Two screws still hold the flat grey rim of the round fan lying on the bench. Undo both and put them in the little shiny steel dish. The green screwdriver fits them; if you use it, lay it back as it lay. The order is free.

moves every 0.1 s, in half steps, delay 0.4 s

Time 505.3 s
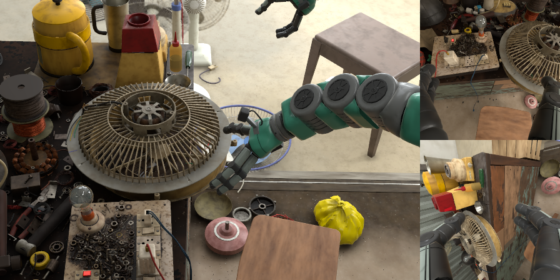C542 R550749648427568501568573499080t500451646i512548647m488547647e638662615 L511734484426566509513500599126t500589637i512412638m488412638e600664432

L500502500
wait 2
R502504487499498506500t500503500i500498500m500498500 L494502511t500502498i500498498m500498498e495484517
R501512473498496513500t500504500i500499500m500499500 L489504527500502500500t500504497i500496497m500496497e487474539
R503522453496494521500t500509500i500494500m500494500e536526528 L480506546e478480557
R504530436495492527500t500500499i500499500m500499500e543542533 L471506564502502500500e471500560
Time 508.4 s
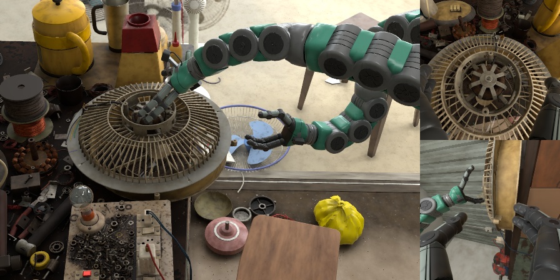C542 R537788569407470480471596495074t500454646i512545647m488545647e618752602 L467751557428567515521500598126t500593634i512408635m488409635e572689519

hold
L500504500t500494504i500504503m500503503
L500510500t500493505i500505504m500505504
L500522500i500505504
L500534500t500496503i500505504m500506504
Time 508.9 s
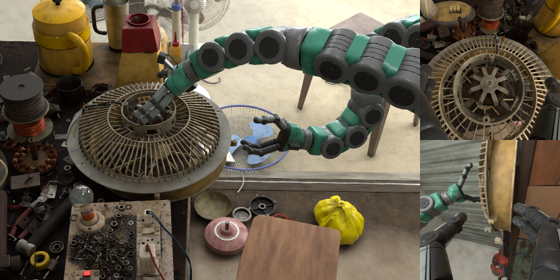C542 R535789567406471481471596494074t500454646i512545647m488545647e616752600 L466752557427567515521500598126t500593634i512408635m488409635e571690519

L500542500t500496502i500503502m500504502
L500542500t500499500m500501500
L500534500m500501501
L500524498t500501500i500501501
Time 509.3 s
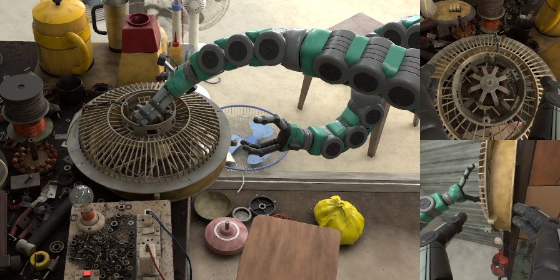C542 R535789567406471481471596494074t500454646i512545647m488545647e616752600 L466755557427567515521500598126t500587638i512413638m488413638e571693519

L500514498
hold
hold
Li500505503m500504502
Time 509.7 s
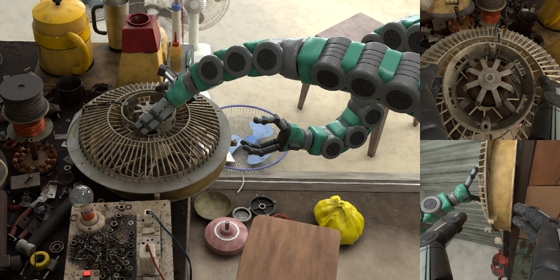C542 R535789567406471481471596494074t500454646i512545647m488545647e616752600 L466763557427567515521500598126t500585639i512415640m488415640e571697520

Li500507504m500505503
Lm500505503
Li500506503m500504502
Li500506502m500499499
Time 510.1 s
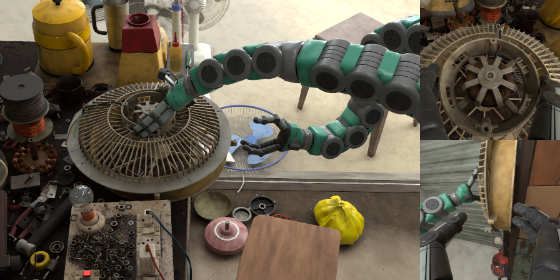C542 R535789567406471481471596494074t500454646i512545647m488545647e616752600 L466763557427567515521500598126t500585639i512417641m488416641e571698520

Lt500496502i500502501m500501501
Lt500485507i500510504m500510504
Lt500473509i500520506m500520507
Lt500470509i500527507m500525507
Li500527507m500524507
Lt500475508i500528507m500524507
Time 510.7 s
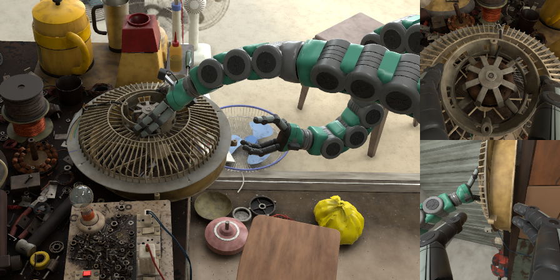C542 R535789567406471481471596494074t500454646i512545647m488545647e616752600 L466763557427567515521500598126t500583641i512423645m488421643e571698520

L500498500
L500496500
L500494500
L500490500
L500488502
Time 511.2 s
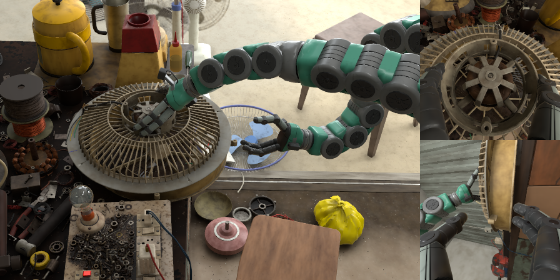C542 R535789567406471481471596494074t500454646i512545647m488545647e616752600 L466763557427567516521500598126t500578643i512425645m488424644e571697520

L500486502
hold
L502492500
hold
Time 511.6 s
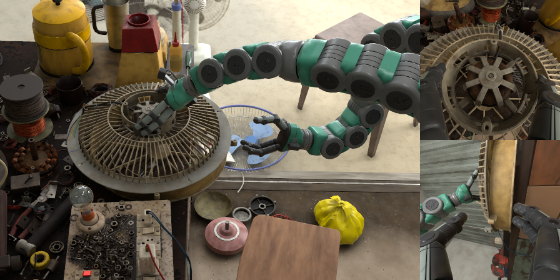C542 R535789567406471481471596494074t500454646i512545647m488545647e616752600 L466762557428567516521499598126t500578643i512426646m488424645e571697519

hold
L502492498498506502500
L506492497498512502500
L507492495498518502500
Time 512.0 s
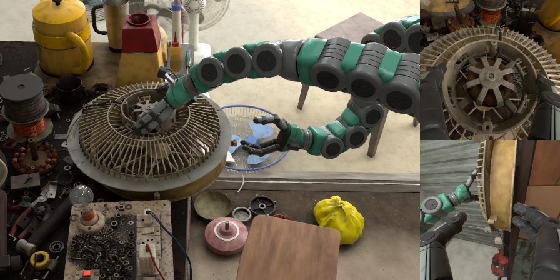C542 R535789567406471481471596494074t500454646i512545647m488545647e616752600 L466762557427567516521499598126t500579643i512426646m488425645e571696519

L509492494498522500500
L510494490498524500500
L510492490500526500500
L510492490498526500500
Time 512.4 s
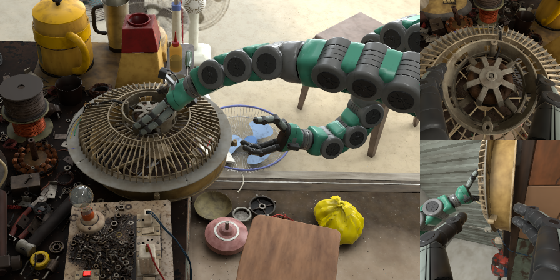C542 R535789567406471481471596494074t500454646i512545647m488545647e616752600 L466762557428566521527499596126t500579643i512427646m488425645e570694516

L510494490498526498500
L511492492498526500500
L510492490498526500500
L511492492498526500500
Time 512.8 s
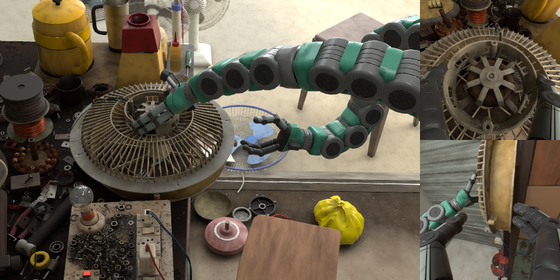C542 R535789567406471481471596494074t500454646i512545647m488545647e616752600 L468762555432566532542500591126t500579643i512427646m488425645e567689507

L507492493498524500500
L507492495498520502500
L505492495500516502500
L504492497
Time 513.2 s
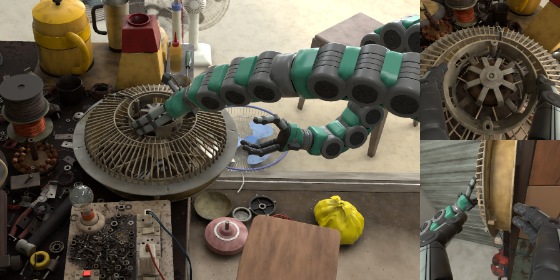C542 R535789567406471481471596494074t500454646i512545647m488545647e616752600 L470762554439566543557499582126t500579643i512427646m488425645e565688499

hold
hold
Lt500474507
hold
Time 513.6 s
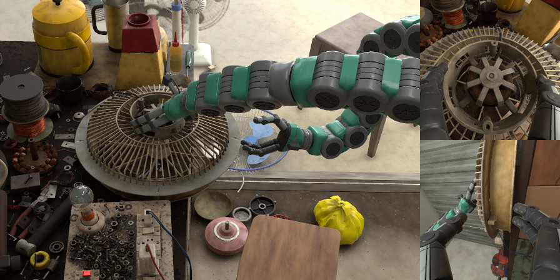C542 R535789567406471481471596494074t500454646i512545647m488545647e616752600 L471761553443565550566499575126t500579643i512427647m488425645e564690495

L502498498498502498500
L500502498
L500506500498502498500
L502506502t500481506i500519505m500517505
L502506500t500494503i500506502m500506502
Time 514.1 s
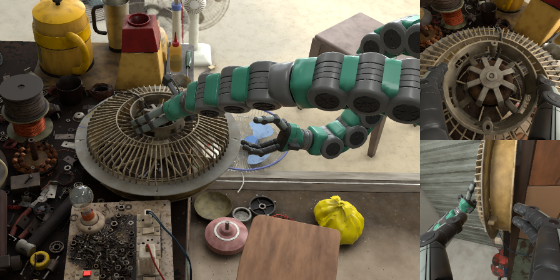C542 R535789567406471481471596494074t500454646i512545647m488545647e616752600 L471762553444566550566500575126t500579642i512427647m488425645e564690495

Lt500501500i500499500m500499500
Lt500501500i500499500m500499500
Lt500501500i500499499m500499500
Lt500501500i500499499m500499500
Lt500503498i500495497m500496498
Lt500506495i500489493m500491494
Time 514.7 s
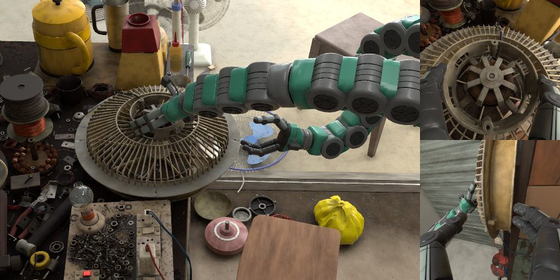C542 R535789567406471481471596494074t500454646i512545647m488545647e616752600 L471762553445567550567499574126t500583641i512424646m488422644e563691495

Lt500508494i500487492m500489493
Lt500504497i500493495m500493495
L500500500t500501500i500498499m500498499
Lt500498501
hold
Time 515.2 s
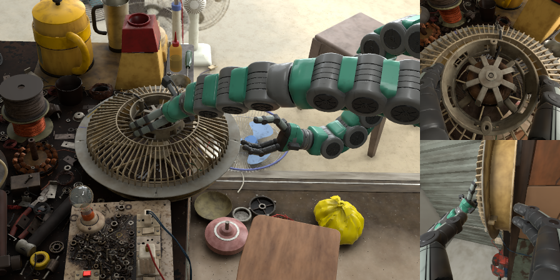C542 R535789567406471481471596494074t500454646i512545647m488545647e616752600 L472763553445567550567500574126t500587638i512417641m488416641e563691496

L502492500
L504484497t500500501m500501500
L502486498
Le493484495
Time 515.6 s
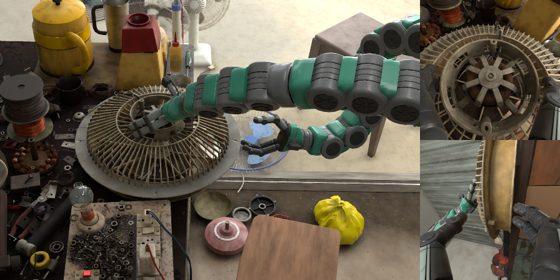C542 R535789567406471481471596494074t500454646i512545647m488545647e616752600 L471763553445567550567500574126t500589637i512413639m488412638e563691496

L500498500
Le493486493
R500500500 L500496502
hold
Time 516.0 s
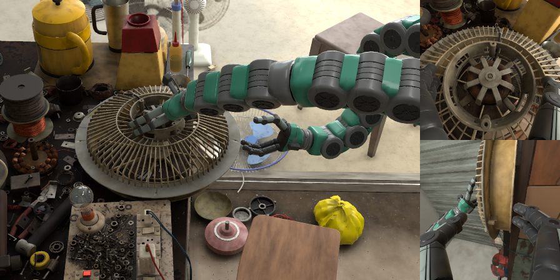C542 R535789567406471481471596494074t500454646i512545647m488545647e616752600 L472761553445567550567500574126t500589638i512413639m488413639e563688495

Le494492499
hold
hold
R500500500 L498498502
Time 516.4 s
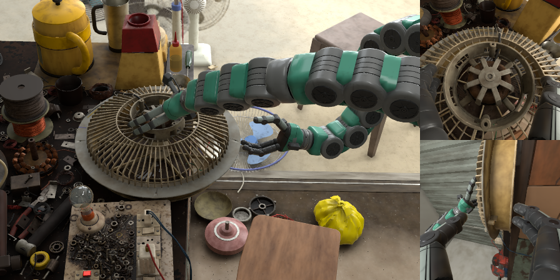C542 R536789567406471481471596494074t500454646i512545647m488545647e616752600 L472761553445567550567500574126t500588638i512413639m488413638e562686494

hold
R500500500 L500500500
hold
hold
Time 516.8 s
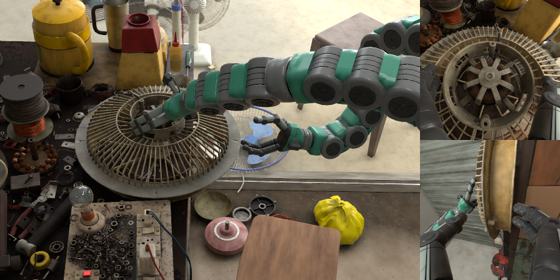C542 R535789567406471481471596494074t500454646i512545647m488545647e616752600 L472761553445567550567500574126t500588638i512413639m488413638e562685494

hold
L500498500t500495502i500502501
L504484497t500490506i500508505m500506504
L509466492t500486507i500513507m500511507
L518458478504496499500i500512507m500511507e523458483
L530464464510494498500t500491503i500511504m500511505e530450474
